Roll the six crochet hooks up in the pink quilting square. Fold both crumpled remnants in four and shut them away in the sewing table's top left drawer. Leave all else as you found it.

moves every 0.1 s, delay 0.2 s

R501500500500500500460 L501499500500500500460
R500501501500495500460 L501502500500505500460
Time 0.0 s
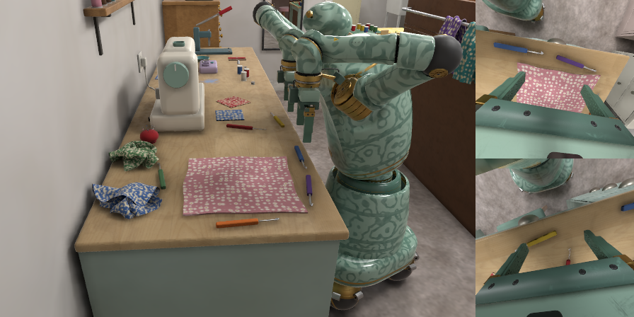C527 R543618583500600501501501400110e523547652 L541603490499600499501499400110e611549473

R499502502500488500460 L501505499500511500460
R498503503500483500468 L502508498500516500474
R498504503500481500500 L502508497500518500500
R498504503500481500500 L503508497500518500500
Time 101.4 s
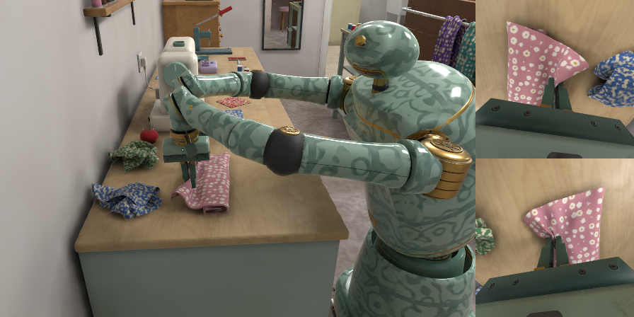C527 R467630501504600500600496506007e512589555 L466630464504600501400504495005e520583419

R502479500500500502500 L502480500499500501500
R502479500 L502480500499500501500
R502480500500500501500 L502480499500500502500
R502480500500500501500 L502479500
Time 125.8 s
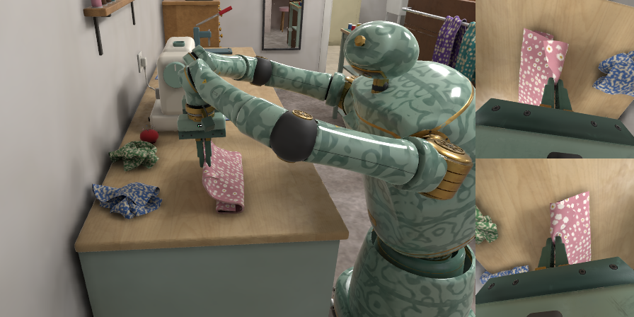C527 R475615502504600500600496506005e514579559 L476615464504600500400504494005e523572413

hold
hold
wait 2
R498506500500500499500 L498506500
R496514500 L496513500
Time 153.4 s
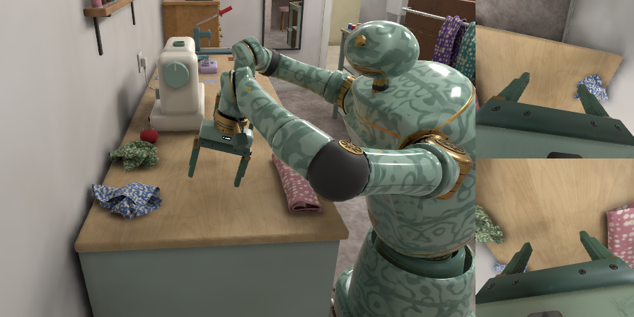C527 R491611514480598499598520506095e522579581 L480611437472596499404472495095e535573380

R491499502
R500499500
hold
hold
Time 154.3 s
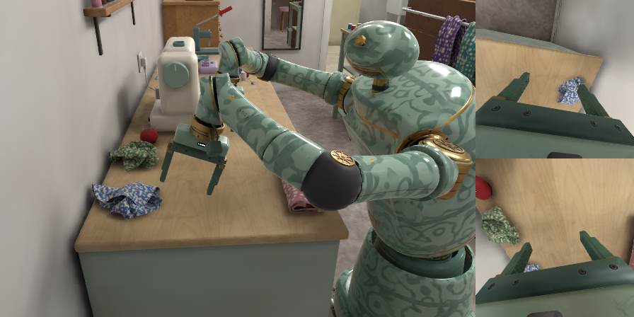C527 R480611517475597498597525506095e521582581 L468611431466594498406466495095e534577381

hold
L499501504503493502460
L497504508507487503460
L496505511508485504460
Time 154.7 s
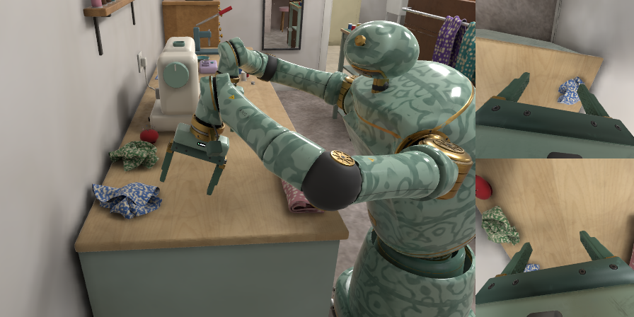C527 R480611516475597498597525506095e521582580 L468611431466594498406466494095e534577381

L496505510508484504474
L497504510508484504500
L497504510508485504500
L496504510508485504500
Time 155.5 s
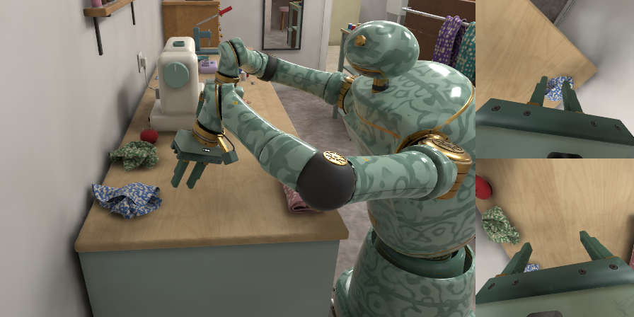C527 R480611516475597498597525506095e521582580 L464615439457590501422463450030e532578383

L496504508508485504500
L496505508508485503500
L495505509508485503500
L494505509509485503500
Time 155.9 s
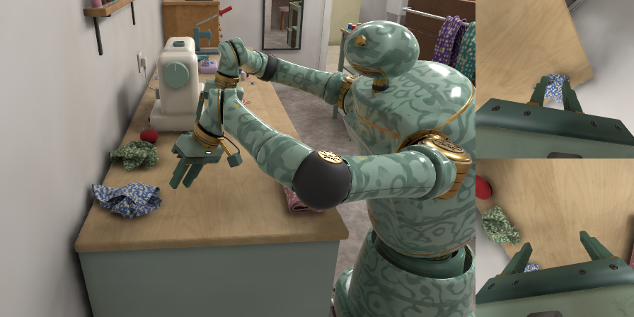C527 R480611516475597498597525506095e521582580 L462617443451587500440467427030e531579385

L494506510509486504500
L493507510510486503500
L493507509510486503500
L493506508510486503500
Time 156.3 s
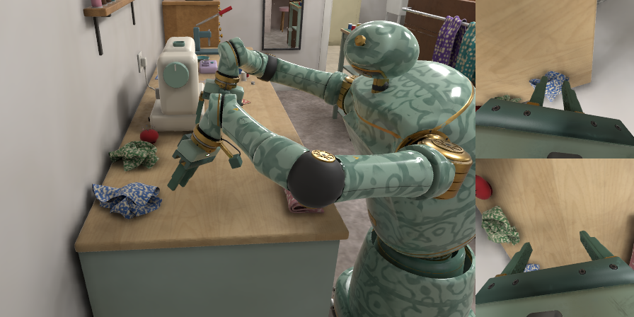C527 R480611516475597498597525506095e521582580 L459620447447585500459475412030e529580387

L493506509509486503500
L493506509509485503500
L493507509510485503500
L492507508510486504500
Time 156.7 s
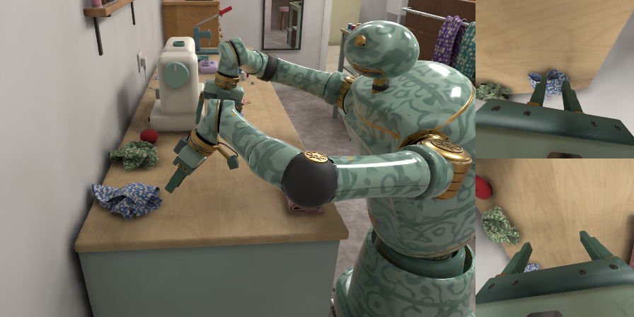C527 R480611516475597498597525506095e521582580 L456623450444583500479486403030e527582390

L493506507509487503500
L496503505506492502500
L499500502502497501500
hold
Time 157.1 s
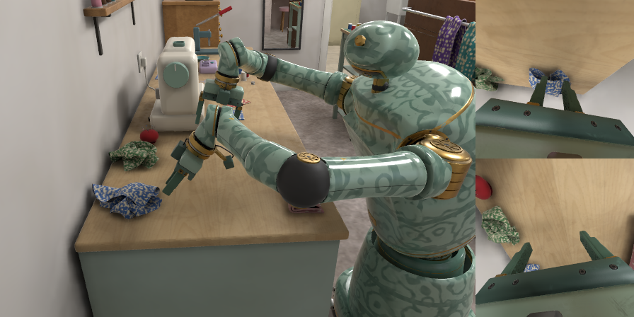C527 R480611516475597498597525506095e521582580 L452626454440580500499499400030e526584394

L501499500
L500500500
L496505500
L491511500
L488514500
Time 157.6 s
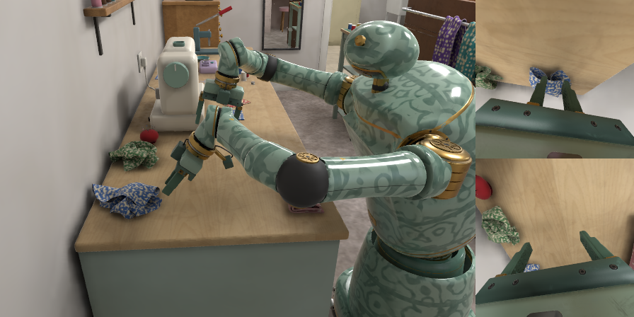C527 R480611516475597498597525506095e521582580 L452627454440580500500500400030e525585394

L488513500
L490511501
L493509500
L494508500
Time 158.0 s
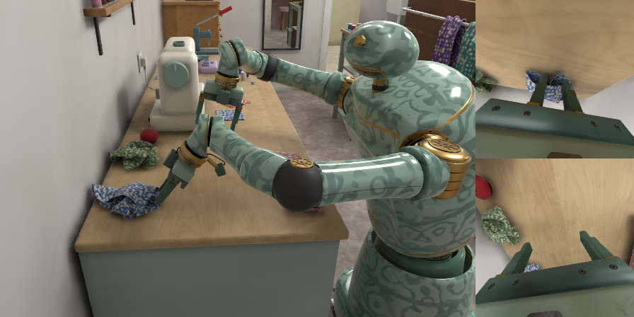C527 R480611516475597498597525506095e521582580 L447632454440580500500500400030e524588397

L495507500
hold
hold
hold
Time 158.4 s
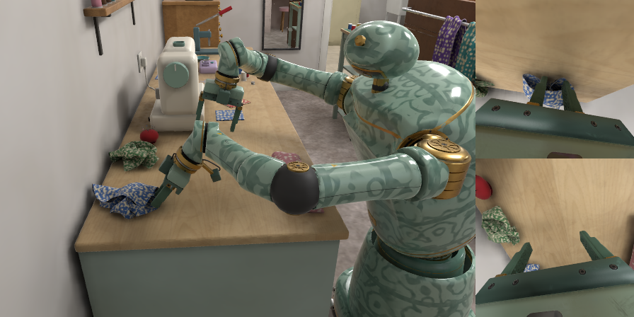C527 R480611516475597498597525506095e521582580 L444636454440580499500500400030e523591398

hold
L500499500500500500470
hold
hold
hold
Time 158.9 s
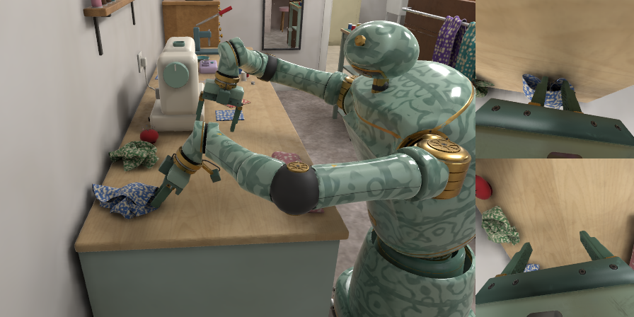C527 R480611516475597498597525506095e521582580 L444636454440580499500500400012e523591399

hold
hold
L509493500
L517487500
L521483499
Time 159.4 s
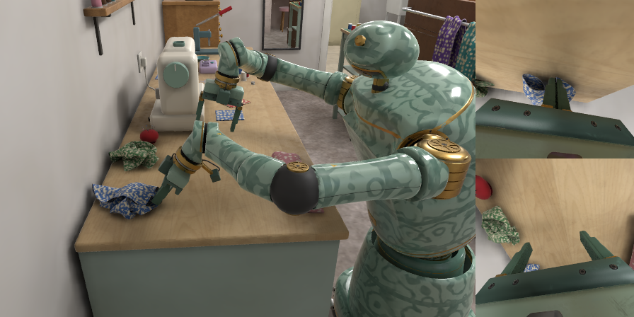C527 R480611516475597498597525506095e521582580 L444636454440580500500500400002e523591399

L520484500
L519483500499501499500
L519482500497504499500
L518480499494509498500
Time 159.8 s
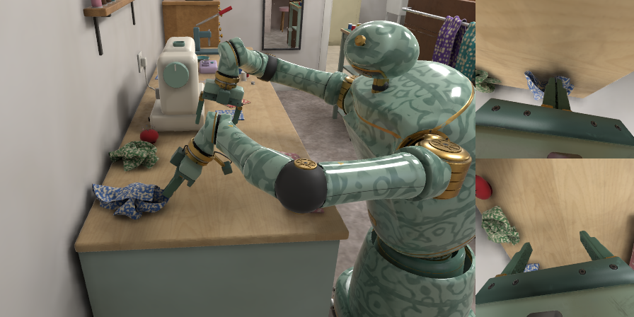C527 R480611516475597498597525506095e521582580 L451630454439580500500500400002e525587394

L517479499492513496500
L516478499490515496500e505481497
L516478499490515496500
L516477500490515496500
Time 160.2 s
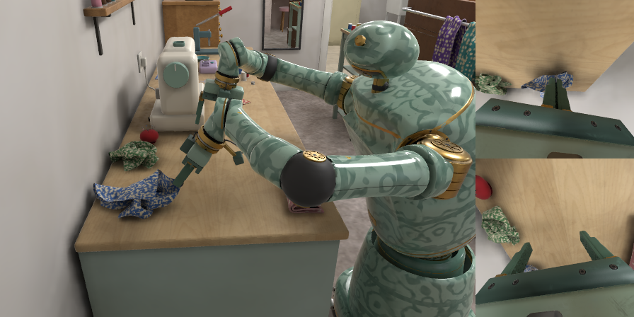C527 R480611516475597498597525506095e521582580 L459621454443582501486492401002e527582391

L515478499490515496500
L515477499490515496500
L515477498490515496500
L515477499490515496500
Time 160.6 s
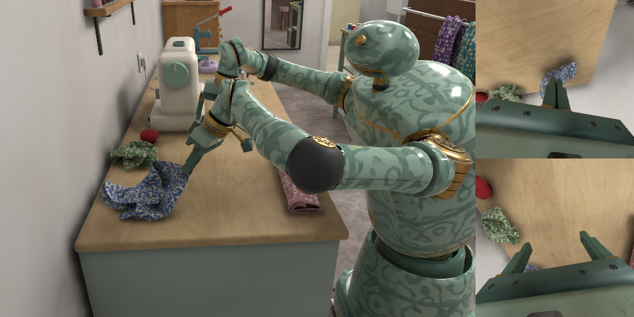C527 R480611516475597498597525506095e521582580 L466612453447585501464479409002e529575390

L514477499490515496500
L515475500493516496500
L516472500496517497500
L517470500498517497500
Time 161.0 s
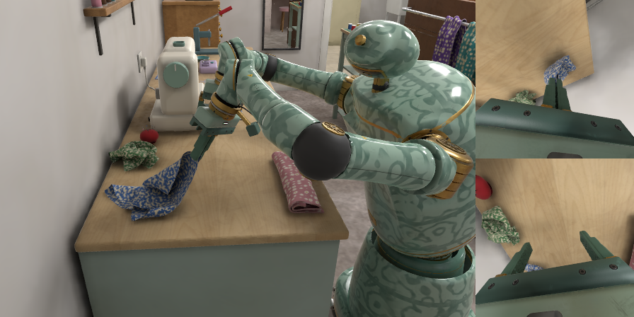C527 R480611516475597498597525506095e521582580 L472603453452588501444470423002e531569390

L517470500498517497500
L517469501498518497500
L517469501498518498500
L516470500498518498500
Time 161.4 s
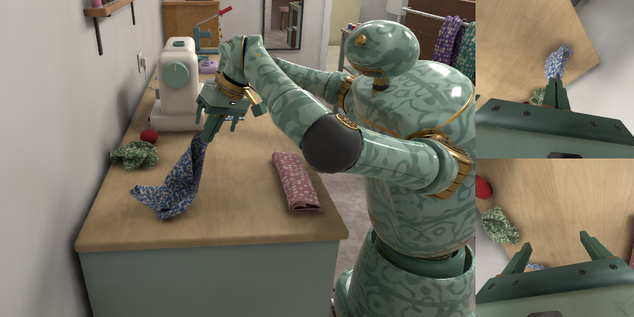C527 R480611516475597498597525506095e521582580 L478591453457590509425471441002e534564388

L517470500498518497500
L517470501498518497500
L517469501498518497500
L517469500498518497500
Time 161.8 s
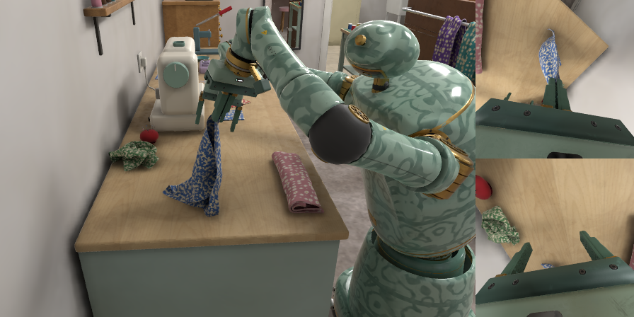C527 R480611516475597498597525506095e521582580 L485578453464592517411472463002e537560387

L516471500499517498500
L511482500499511499500
L505493500
hold
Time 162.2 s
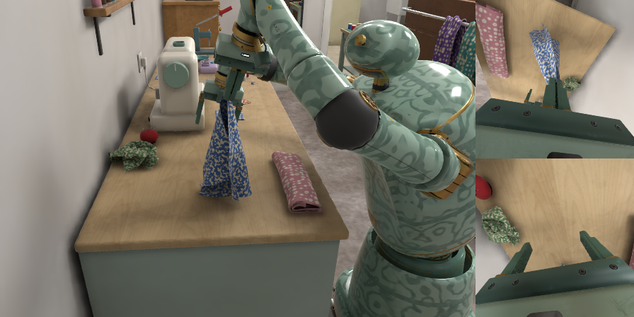C527 R480611516475597498597525506095e521582580 L492566453472593524404474486002e539554389

hold
hold
hold
hold
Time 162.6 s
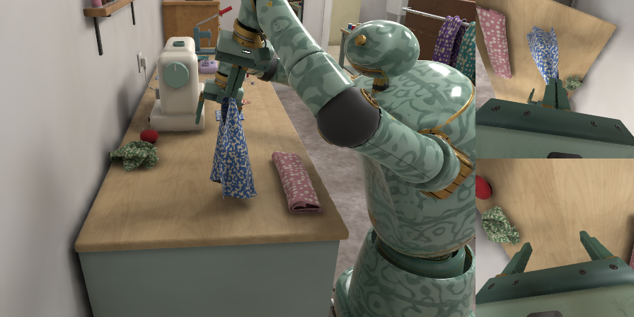C527 R480611516475597498597525506095e521582580 L492566453473593523404475488002e539554389

hold
hold
hold
hold
